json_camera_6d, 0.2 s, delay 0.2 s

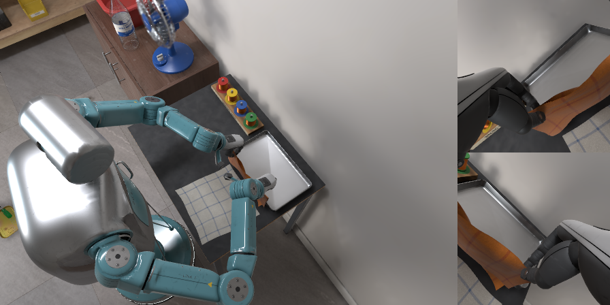R 126 139 1183, 2 46 89, 82 -52 25, 0, tips 14 33 124, 18 46 124, 7 45 63. L 21 5 1256, 2 46 89, -82 52 -25, 0, tips 16 -39 123, 17 -54 124, 7 -45 63. Base. Camera 1250, -2 -46 -89
{"right": {"position": [0.126, 0.139, 1.183], "rotation": [-0.576, -0.721, 0.385, 0.817, -0.519, 0.249], "gripper": 0.000, "thumb": [0.014, 0.033, 0.124], "index": [0.018, 0.046, 0.124], "middle": [0.007, 0.045, 0.063]}, "left": {"position": [0.021, 0.005, 1.256], "rotation": [0.574, 0.724, -0.383, -0.819, 0.516, -0.252], "gripper": 0.000, "thumb": [0.016, -0.039, 0.123], "index": [0.017, -0.054, 0.124], "middle": [0.007, -0.045, 0.063]}, "base": [0.000, 0.000, 0.000]}

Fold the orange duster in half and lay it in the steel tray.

{"right": {"position": [0.176, 0.123, 1.229], "rotation": [-0.576, -0.723, 0.382, 0.817, -0.527, 0.234], "gripper": 0.000, "thumb": [0.017, 0.052, 0.118], "index": [0.021, 0.029, 0.115], "middle": [0.007, 0.045, 0.063]}, "left": {"position": [0.070, -0.011, 1.301], "rotation": [0.575, 0.724, -0.382, -0.818, 0.525, -0.235], "gripper": 0.000, "thumb": [0.017, -0.052, 0.117], "index": [0.019, -0.042, 0.119], "middle": [0.007, -0.045, 0.063]}, "base": [0.000, 0.000, 0.000]}
